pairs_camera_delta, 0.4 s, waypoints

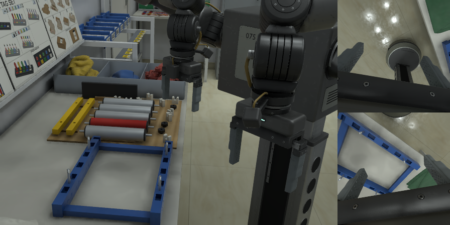R 32 -34 1094, -3 92 39, 68 31 -66, 110. L 167 103 686, -3 92 39, -68 -31 66, 110. Base. Camera 691, 3 -92 -39

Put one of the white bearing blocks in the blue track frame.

R: position x=-22 y=+10 z=+6 rotation rx=-0.9 ry=+23.2 rz=-1.9 | L: position x=+0 y=+0 z=+0 | base forward=+0 left=+0 turn_left=+0.0
